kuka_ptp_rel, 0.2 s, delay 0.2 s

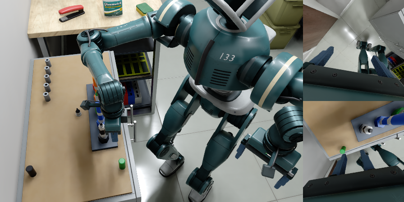R joints 81 30 -76 99 -96 101 110, 453 -99 155, -1 -1 -100, -66 -75 1, 40. L joints -2 110 22 130 -61 92 -136, 298 320 276, 0 0 -100, 0 -100 0, 110. Torso joints 376. Base. Camera 751 322 939, -48 -43 -77, -70 71 4

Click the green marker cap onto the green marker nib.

R: PTP_REL {A1 -2.36, A2 -1.98, A3 -2.23, A4 -2.87, A5 -2.49, A6 -3.29, A7 -6.40}
